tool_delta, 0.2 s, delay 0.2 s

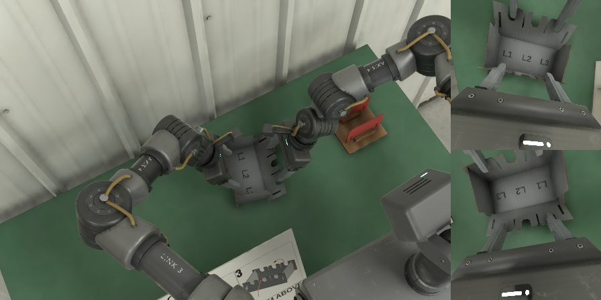R 64 1378 560, -42 91 -9, -20 0 98, 81. L -51 1361 536, 39 91 9, 21 0 -98, 81. Camera 1423, -4 92 40, 100 5 0

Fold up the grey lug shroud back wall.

R527500501500500500490 L502501502500501501490
